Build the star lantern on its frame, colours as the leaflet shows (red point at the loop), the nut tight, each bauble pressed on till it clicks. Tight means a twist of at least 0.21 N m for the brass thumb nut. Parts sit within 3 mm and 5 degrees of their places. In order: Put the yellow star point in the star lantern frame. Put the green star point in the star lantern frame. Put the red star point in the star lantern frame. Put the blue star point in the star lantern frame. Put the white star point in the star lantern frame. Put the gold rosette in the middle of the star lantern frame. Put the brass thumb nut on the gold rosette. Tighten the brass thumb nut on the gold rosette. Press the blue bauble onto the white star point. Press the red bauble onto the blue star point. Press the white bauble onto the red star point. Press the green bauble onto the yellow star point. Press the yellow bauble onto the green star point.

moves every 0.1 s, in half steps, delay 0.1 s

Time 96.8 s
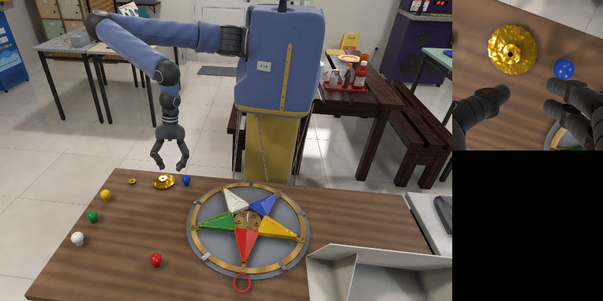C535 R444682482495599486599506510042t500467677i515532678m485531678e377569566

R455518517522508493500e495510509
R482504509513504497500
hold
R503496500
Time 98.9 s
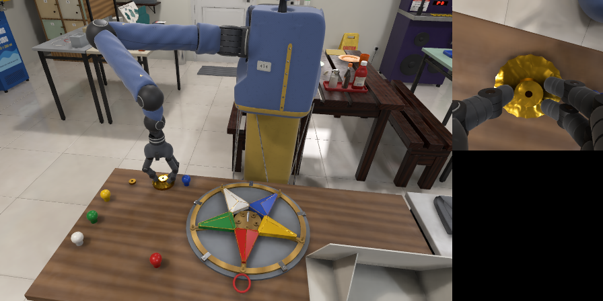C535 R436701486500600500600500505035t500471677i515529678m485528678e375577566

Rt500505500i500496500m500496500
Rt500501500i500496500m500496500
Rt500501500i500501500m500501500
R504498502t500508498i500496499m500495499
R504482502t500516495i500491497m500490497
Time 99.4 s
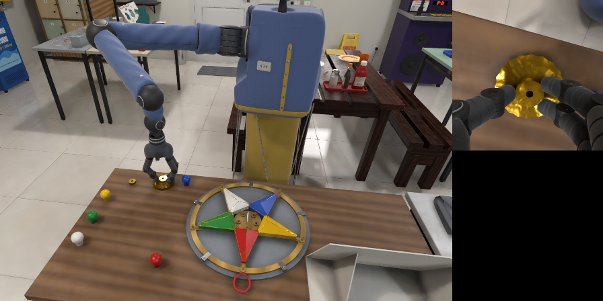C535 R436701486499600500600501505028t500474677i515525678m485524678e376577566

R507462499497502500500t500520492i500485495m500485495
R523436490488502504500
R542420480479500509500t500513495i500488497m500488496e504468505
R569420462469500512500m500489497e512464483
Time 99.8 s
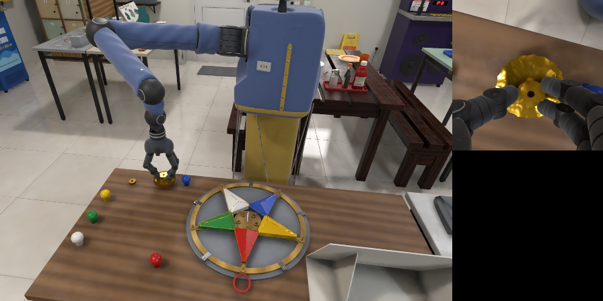C535 R438694485499600496600502504024t500477676i515525678m485523678e375575567

R588434450463500514500e523470454
R598452444467498510500t500514495m500488496e531474433
R603464437474498505500t500513496m500489497e542476414
R605478436482500499500t500515495i500487496m500487496e549486406
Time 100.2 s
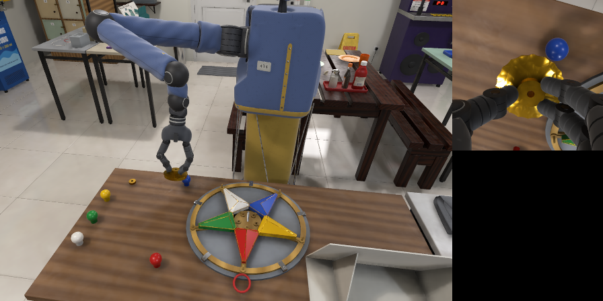C535 R455680474490595472599511503025t500477676i515525678m485523678e381566557

R606488435489498496500t500514495i500488496m500488496e552492407
R608494434492498493500t500516494i500487496m500487496e556496409
R605496433494498492500t500518493i500485495m500486495e556504413
R607498432498498491500t500519493m500485495e560504415
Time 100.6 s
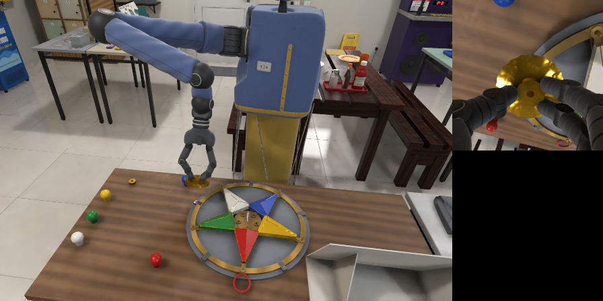C535 R477677459492593463599510503025t500477676i515525678m485523678e394562535

R607498432503498490500e567502417
R607504432514498492500e580506410
R604506432525498493500e593510405
R596510435538498496500t500516494i500486496m500487496e601528401
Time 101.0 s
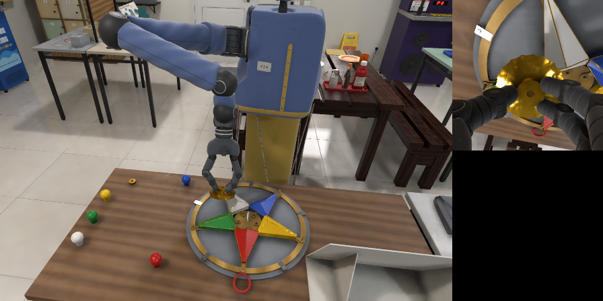C535 R500678444497594467600504504024t500477676i515525678m485523678e411562514

R584516442543500497500t500513496i500489497m500490497e609534405
R564518458536500497500e593512430
R540520476522500498500e571486458
R518512491509500498500t500514495e538486481
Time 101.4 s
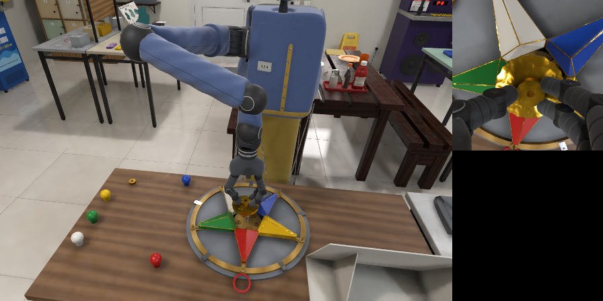C535 R518682432499600496600501505025t500477677i515525678m485523678e434565495

R504502499t500515494i500488496m500488496
Rt500513495i500489497m500490497
hold
hold
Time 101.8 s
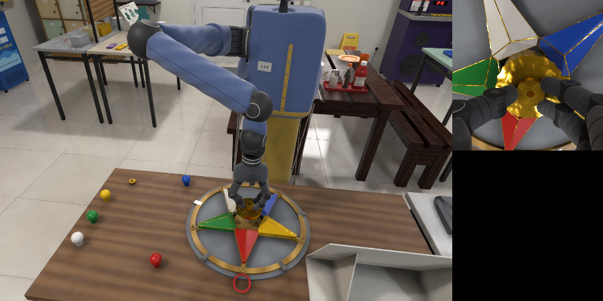C535 R520684431500600500600500505025t500477677i515525678m485523678e438563492

R503500500e506496498
R499504498e510490497
R499506498e510490497
R500508500e509490498
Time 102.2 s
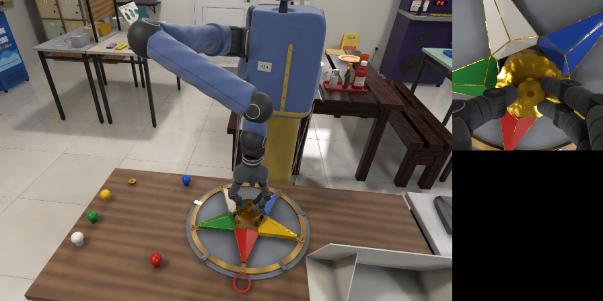C535 R520684430500600500600500505025t500477677i515525678m485523678e439561492

R501508502e508496497
R501508502
R501506502
R501508502
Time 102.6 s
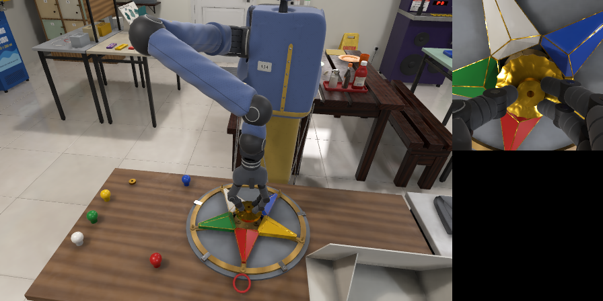C535 R520687430500600500600500505025t500477677i515525678m485523678e440559492

R503508500
R504508502
R502508503
R501508502
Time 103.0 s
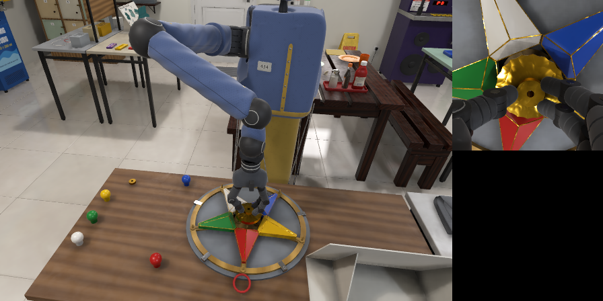C535 R520689430500600500600500505025t500477677i515525678m485523678e440561492

R501508502
R503508500
R503508500
R501508502
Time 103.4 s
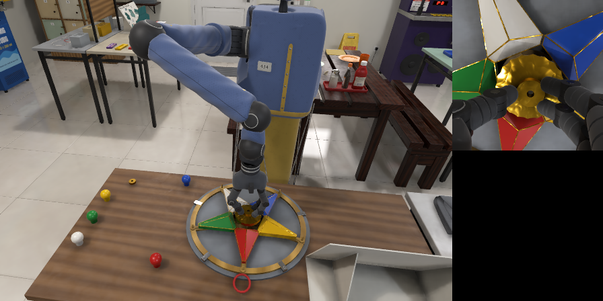C535 R519692430500600500600500505025t500477677i515525678m485523678e440563491

R501508502
R501508502
R504508502
R504508502
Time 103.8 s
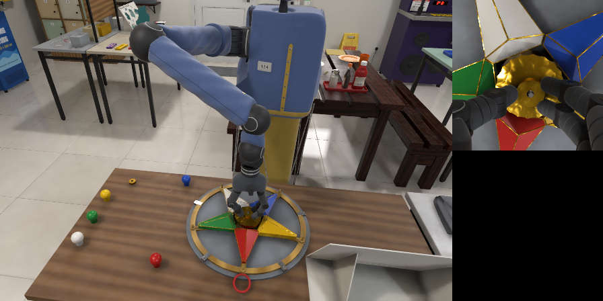C535 R519694430500600500600500505025t500477677i515525678m485523678e440564491

R503508500
R501506502
R501504502
Rt500514495i500487496m500488496
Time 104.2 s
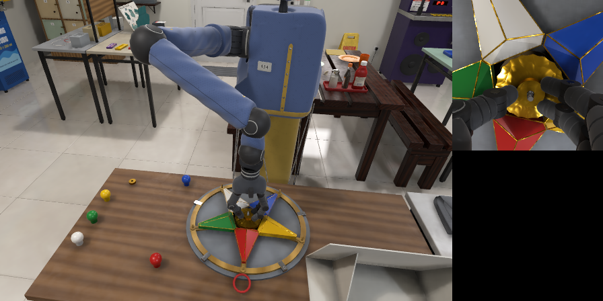C535 R520696430500600500600500505025t500477676i515525678m485523678e441566490

R501498502t500516494i500485495m500486495
Rt500517494m500485495
hold
Ri500485495
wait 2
Rt500516494i500486495m500487495
Rt500507498i500494498m500494498
Rt500499500i500501500m500501500
R501494502t500498500i500502500m500502500
R501480502t500497500i500503500m500503500
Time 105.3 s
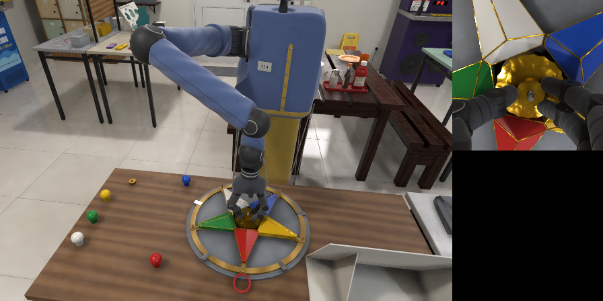C535 R519696430500600500600500505026t500476677i515526678m485524678e441566490

R498460504498500501500t500497500i500504500m500504500
R478432514487494503500t500494500i500505500m500505500
R457414529472484504500i500503500
R431414541462478507500i500501500e404440588
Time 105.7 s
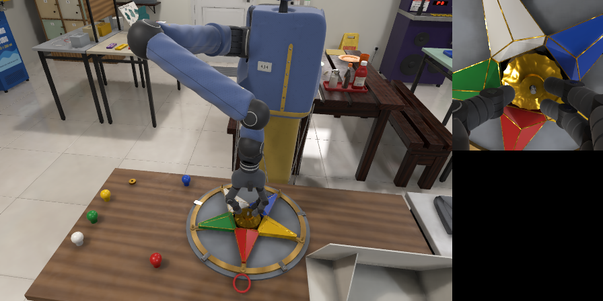C535 R517688431499600496600501507034t500472677i515530678m485528678e437561494

R414428549457474510500e393450604
R401444555464470513500e392468609
R395462557475468517500e400484609
R389476556489466521500e409494604
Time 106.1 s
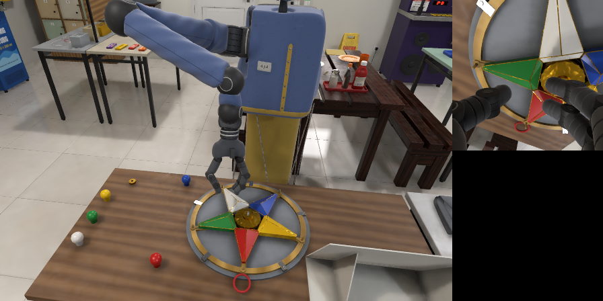C535 R499672440497594467596512524040t500468677i515531678m485530678e415549515

R387490557500466523500e424500597
R386496556506468524500
R386496558508468524500
R386498558508468524500e439512598
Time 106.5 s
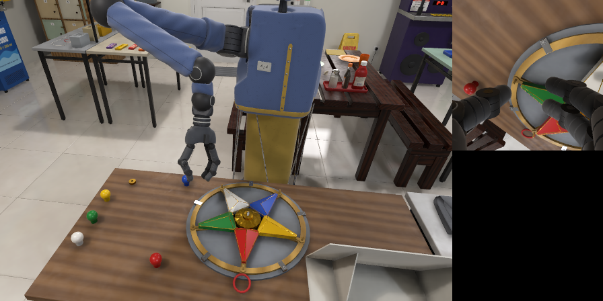C535 R473669453492592461584527548040t500468677i515531678m485530678e396548538

R386496556508470524500e442512601
R387496557510470523500e448524599
R384500560511468524500e448528606
R385504557513468520500e454534604
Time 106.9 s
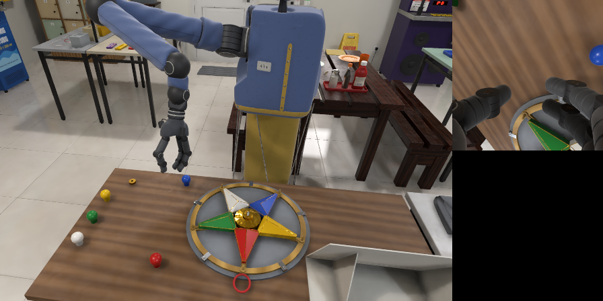C535 R448669465486592464564536568040t500468677i515531678m485530678e383552561

R386514556518468516500e459540600
R389530553526468508500e468544583
R396548548532470498500e477542561
R404564542535472490500e485538532
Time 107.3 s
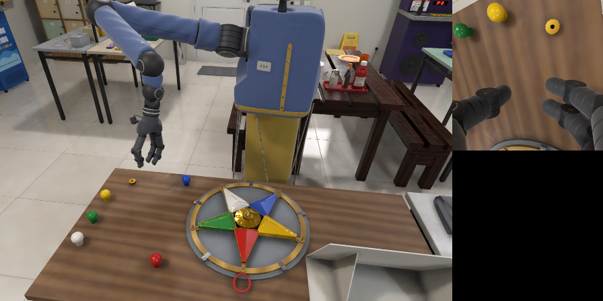C535 R423673477485595473540531586040t500468677i515531678m485530678e374560582

R417570537536476485500e494528499
R438556528530482487500e496530488
R464532515518488491500e496532488
R483514511509494495500e497526492
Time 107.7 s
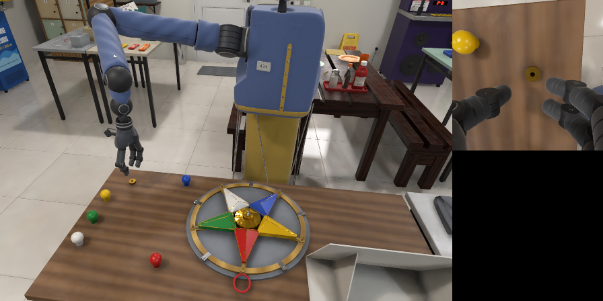C535 R404688486498600495524505597040t500468677i515531678m485530678e372566585

R496502505
hold
hold
R503496500
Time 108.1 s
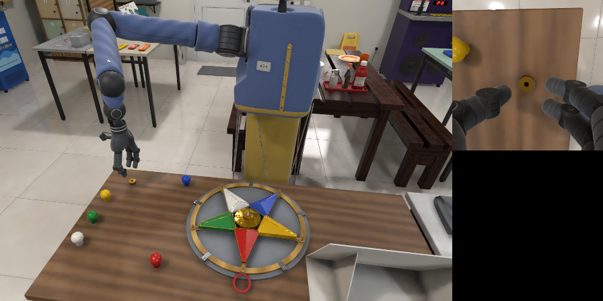C535 R402690487500600499522501598040t500468677i515531678m485530678e372569585

hold
R504502499
R508516497
R512534496
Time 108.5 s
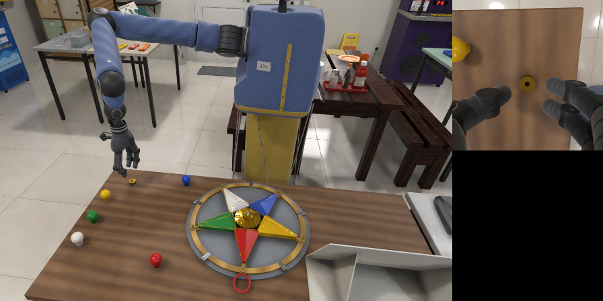C535 R402691487500600499522501598040t500468677i515531678m485530678e372569585

R511552494
R509556495500500500500e498536481
R506546498e497540487
R504528502e498528494
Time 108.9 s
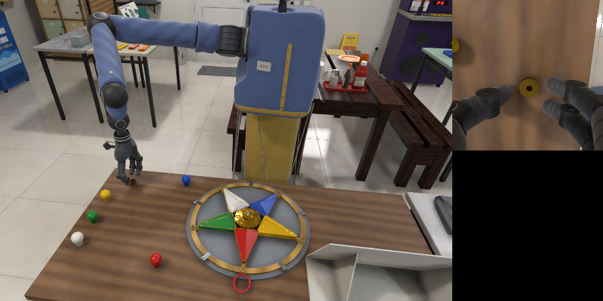C535 R404701486500600500522500598040t500468677i515531678m485530678e372574580

R502510503
hold
hold
Rt500505500i500495500m500496500
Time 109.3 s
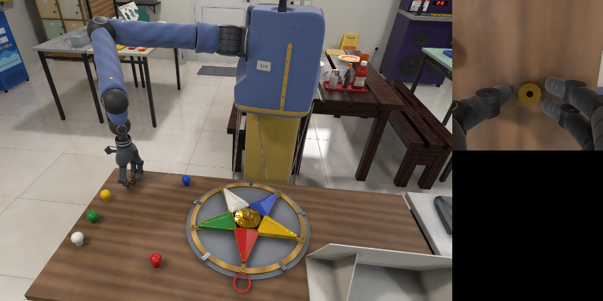C535 R404705486500600500522500598040t500468677i515531678m485530678e372577580

hold
Rt500505500m500495500
Rt500505500i500496500m500496500
Rt500505500i500496500m500496500
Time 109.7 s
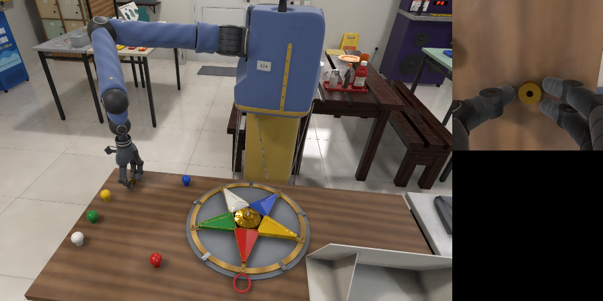C535 R404705486500600500522500598032t500473677i515527678m485527678e372577580

Rt500505500i500496500m500496500
Rt500505500i500496500m500496500
Rt500505500i500496500m500496500
Rt500505500i500499500m500496500
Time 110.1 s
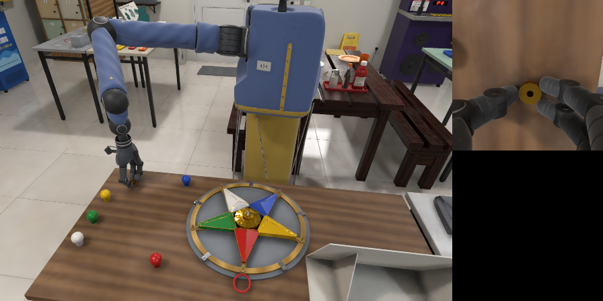C535 R404705485500600500522500598023t500478677i515524678m485523678e372577580

Rt500500499i500501500m500496500
Rm500496500
Rt500504499i500498500m500499500
Rt500509498i500495499m500497499
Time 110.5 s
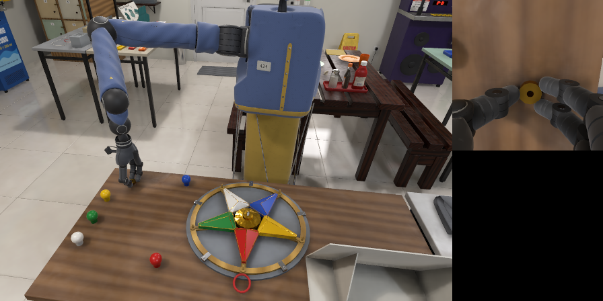C535 R404705485500600499522501598020t500478677i515523678m485519678e372577580

Rt500514496i500492498m500494498
Ri500490497m500492497
hold
Ri500489497
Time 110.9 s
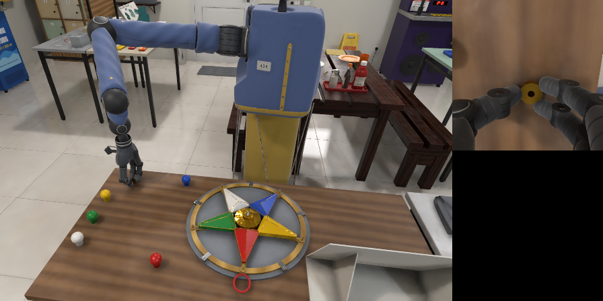C535 R404705485500600500522500598017t500482676i515523678m485519678e372577580

hold
hold
R506482501498498501500
R513466497495492504500
R543452487483476514500
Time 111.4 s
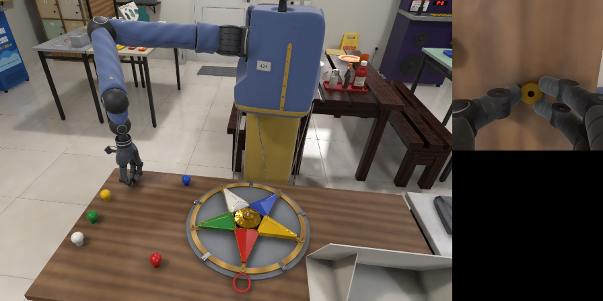C535 R404704485500600499521501598017t500482676i515523678m485519678e372576580

R573450473471456525500
R599456464469442532500e508480478
R610464455473434534500e516478449
R614474452485432529500e522478427
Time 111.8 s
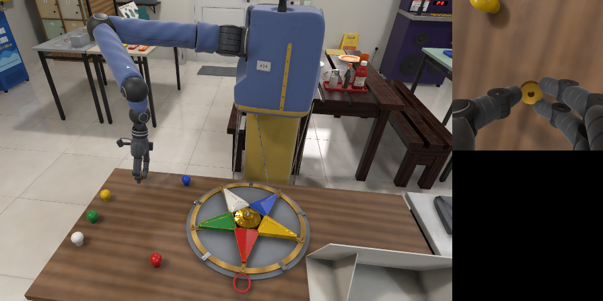C535 R418695480487597480490519598017t500482676i515523678m485519678e372573579

R616480450494432525500e531478410
R614482452500432520500e537478408
R614484452505432516500e539474414
R613484450507430515500e548478409
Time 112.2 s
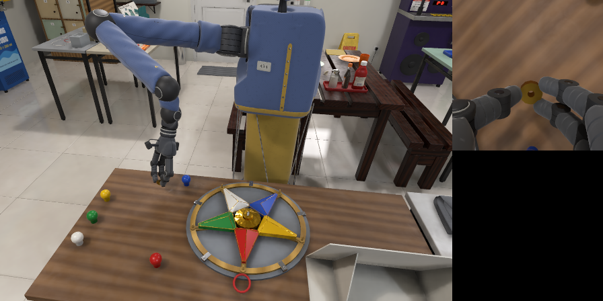C535 R442690468483592466440518578017t500482676i515523678m485519678e380566559

R613484450506430518500e551482409
R613484450504432518500e553482415
R613484450504432518500e557484417
R613484450502432519500e561484419
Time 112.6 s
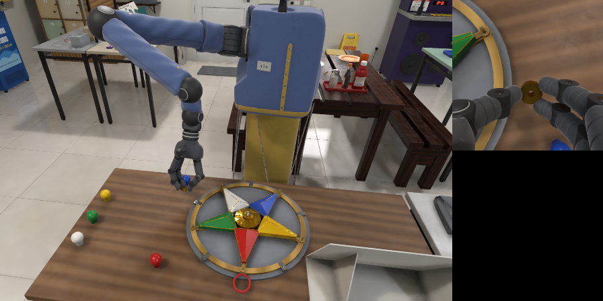C535 R467687457490592463407504536017t500482676i515523678m485519678e392560537

R616484450502432519500e565484421
R614484452506432518500e571482425
R613482450514432517500e582476423
R609480448525434516500
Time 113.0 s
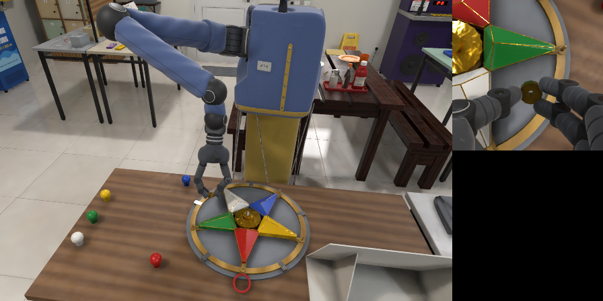C535 R491685446496593462402489485017t500482676i515523678m485519678e409555518

R602482451535438513500e597492419
R591492454542442508500e598508421
R582506459544448504500e608512421
R559516472531464501500
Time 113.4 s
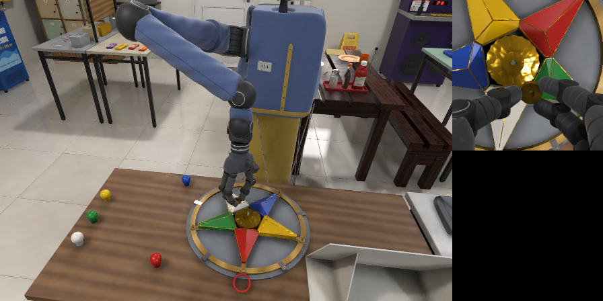C535 R513683435500599485421491439017t500482676i515523678m485519678e431551500

R527526489513484500500
R506522501503496500500
R500508503
hold
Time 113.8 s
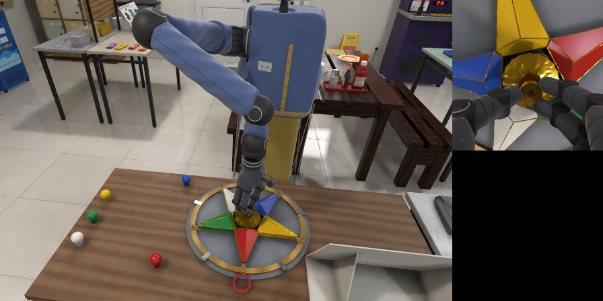C535 R521688432500600500433500426017t500482676i515523678m485519678e443554492

hold
R503498500
R503502500500500503500
R501506502499500506500
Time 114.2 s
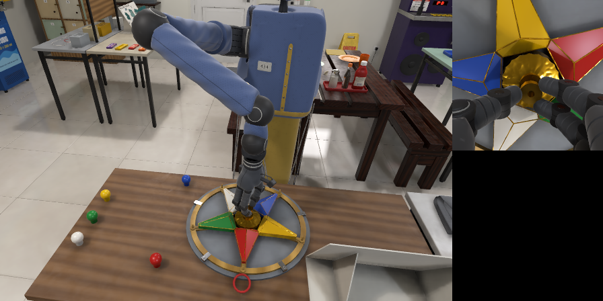C535 R521688432500600500433500426017t500482676i515523678m485519678e444555492

R501506502
R504506502
R504506502
R501506502
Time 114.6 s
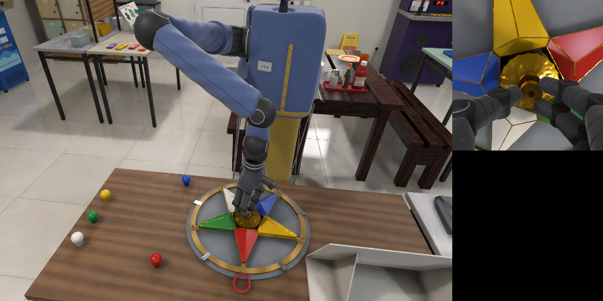C535 R521690432498600500433498426017t500482676i515523678m485519678e445555491

R501506502
R503506500
R503506500
R501496502
